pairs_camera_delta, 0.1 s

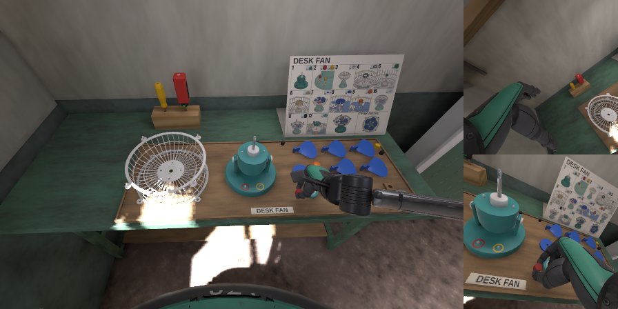R 198 105 590, -21 59 78, 23 -75 62, 6, tips 16 32 125, 15 60 126, 7 44 68, -10 41 60, -22 40 55. L -391 -324 193, 0 64 77, 0 77 -64, 96, tips 15 12 123, 21 -106 124, 4 -106 125, -13 -107 122, -28 -104 102. Base. Head 0 49. Camera 1426, 0 -64 -77

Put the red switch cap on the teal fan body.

R: position x=-36 y=-5 z=+4 rotation rx=-0.3 ry=+10.1 rz=+12.0 grip=-6 thumb thumb_x=+1 thumb_y=+7 thumb_z=-2 index index_x=+1 index_y=-7 index_z=-2 middle middle_x=+0 middle_y=+0 middle_z=+0 ring ring_x=-1 ring_y=+1 ring_z=-1 little little_x=+1 little_y=+0 little_z=-1 | L: position x=+0 y=+0 z=+0 | base forward=+0 left=+0 turn_left=+0.0
